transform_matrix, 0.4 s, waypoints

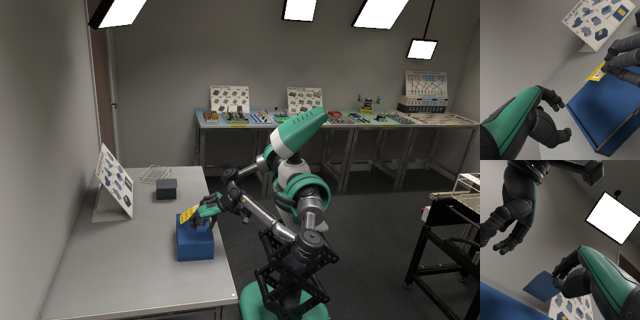R 488 71 1031, 95 2 -31, 31 0 95, 0, tips 15 40 123, 24 51 125, 6 51 125, -10 43 56, -22 41 51. L 499 213 1020, 20 0 -98, -96 21 -19, 42, tips 15 -18 124, 24 -75 125, 6 -75 125, -10 -40 66, -22 -39 60. Base. Camera 604 1397 1845, -19 -90 -40, -98 17 7
right matrix: -0.017 0.308 0.951 0.488 1.000 0.002 0.017 0.071 0.003 0.951 -0.308 1.031; gripper: 0.000; thumb: 0.015 0.040 0.123; index: 0.024 0.051 0.125; middle: 0.006 0.051 0.125; ring: -0.010 0.043 0.056; little: -0.022 0.041 0.051
left matrix: -0.209 -0.958 0.196 0.499 -0.977 0.214 0.001 0.213 -0.043 -0.192 -0.981 1.020; gripper: 0.042; thumb: 0.015 -0.018 0.124; index: 0.024 -0.075 0.125; middle: 0.006 -0.075 0.125; ring: -0.010 -0.040 0.066; little: -0.022 -0.039 0.060
base: 0.000 0.000 0.000

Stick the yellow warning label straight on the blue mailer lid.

right matrix: -0.017 0.308 0.951 0.488 1.000 0.001 0.018 0.071 0.005 0.951 -0.308 1.028; thumb: 0.015 0.050 0.119; index: 0.022 0.045 0.123; middle: 0.006 0.045 0.122; ring: -0.011 0.042 0.056; little: -0.021 0.040 0.052
left matrix: -0.630 -0.754 0.187 0.516 -0.768 0.640 -0.004 0.210 -0.116 -0.146 -0.982 1.018; thumb: 0.015 -0.019 0.124; ring: -0.010 -0.040 0.067; little: -0.021 -0.039 0.059
